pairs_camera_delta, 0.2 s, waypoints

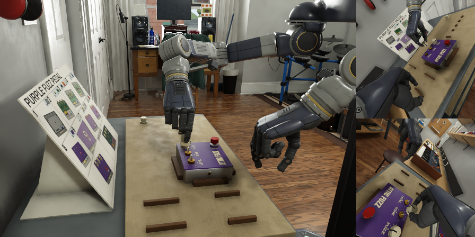R 19 44 716, 0 95 33, 12 32 -94, 8, tips 15 30 124, 16 62 125, 7 44 63, -10 42 57, -22 41 51. L 186 91 559, -4 94 35, 97 12 -22, 16, tips 15 -25 124, 15 -69 126, 6 -43 74, -10 -40 66, -21 -39 59. Base. Camera 405, 1 -94 -34

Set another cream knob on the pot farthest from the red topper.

R: position x=+14 y=+24 z=-28 rotation rx=+0.1 ry=-18.8 rz=-6.8 grip=-8 thumb thumb_x=+1 thumb_y=+12 thumb_z=-3 index index_x=+1 index_y=-11 index_z=-3 middle middle_x=+0 middle_y=+1 middle_z=-1 ring ring_x=+1 ring_y=-1 ring_z=+0 little little_x=+0 little_y=+1 little_z=-1 | L: position x=+0 y=+0 z=-1 grip=+1 thumb thumb_x=+0 thumb_y=+0 thumb_z=+0 index index_x=+0 index_y=+0 index_z=+0 middle middle_x=+0 middle_y=+0 middle_z=-1 ring ring_x=+0 ring_y=+0 ring_z=+0 little little_x=+0 little_y=+0 little_z=+0 | base forward=-1 left=+0 turn_left=+0.0
